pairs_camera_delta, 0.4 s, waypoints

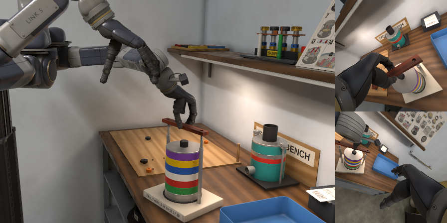R -92 -79 805, -2 97 24, 99 -2 16, 96, tips 15 -12 123, 21 106 124, 4 106 125, -13 107 122, -28 104 102. L 54 41 1118, -1 97 25, -76 16 -63, 20, tips 15 -31 124, 24 -65 125, 7 -66 125, -10 -43 56, -22 -41 51. Base. Camera 589, 2 -97 -24

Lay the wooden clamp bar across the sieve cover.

R: position x=+0 y=+0 z=+0 rotation rx=-0.1 ry=+0.0 rz=+0.0 thumb thumb_x=+0 thumb_y=+0 thumb_z=+0 | L: position x=+2 y=+6 z=+3 rotation rx=+0.0 ry=-0.1 rz=-0.1 grip=-15 thumb thumb_x=+5 thumb_y=-33 thumb_z=-15 index index_x=-3 index_y=+18 index_z=-6 middle middle_x=-1 middle_y=+15 middle_z=-6 ring ring_x=+0 ring_y=+0 ring_z=+0 little little_x=+0 little_y=+0 little_z=+0 | base forward=+0 left=+0 turn_left=+0.0
